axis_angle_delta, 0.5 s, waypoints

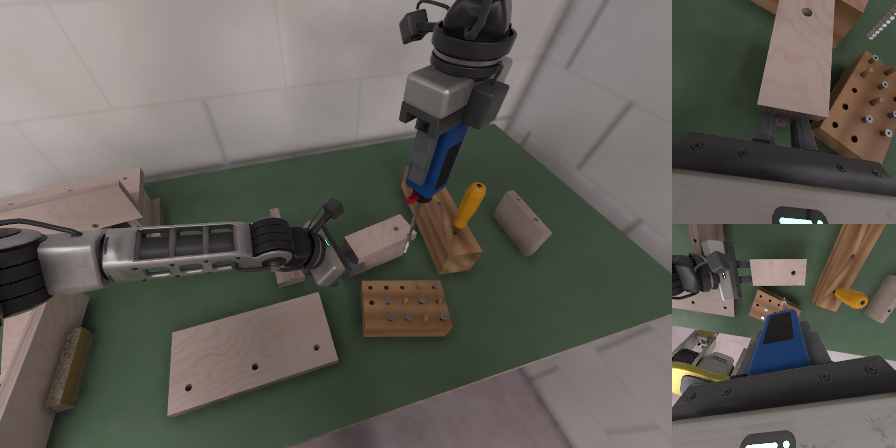R 413 -120 301, 0 0 -100, 65 -76 0, 42. L 432 -34 47, 31 -63 -71, -89 -45 0, 17. Base. Head 0 50. Camera 117 1 535, 64 1 -77, 1 -100 0

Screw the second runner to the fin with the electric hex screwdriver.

right position: 5.2 0.1 0.6; rotation: -0.27 -0.35 -0.90 0.3; gripper: 3.2
left position: 0.0 0.0 0.0; gripper: 0.0
base: 0.0 0.0 0.0
head: 0.1 0.0
